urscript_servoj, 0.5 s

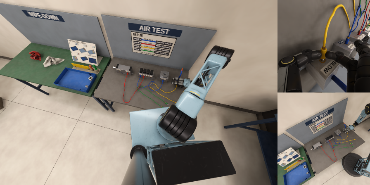R joints 45 79 -10 84 -114 -62 6, 575 -364 45, 38 63 -68, 20 66 73, 8, tips 0 -18 158, 30 94 177, 0 14 159, -30 93 177. Torso joints 813. Camera 2 195 1093, 45 -6 -89, -13 -99 0
servoj([0.7934, 1.3820, -0.1732, 1.4658, -1.9863, -1.0900, 0.1012])
rq_move(242)
set_thumb([0.000, -0.018, 0.158])
set_index([0.030, 0.094, 0.177])
set_middle([0.000, 0.014, 0.159])
set_ring([-0.030, 0.093, 0.177])
set_torso([0.813])

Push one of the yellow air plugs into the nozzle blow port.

servoj([0.7847, 1.3930, -0.1761, 1.4291, -1.9883, -1.1014, 0.1285])
rq_move(255)
set_thumb([0.000, -0.008, 0.152])
set_middle([0.000, -0.003, 0.149])
set_ring([-0.030, 0.094, 0.177])
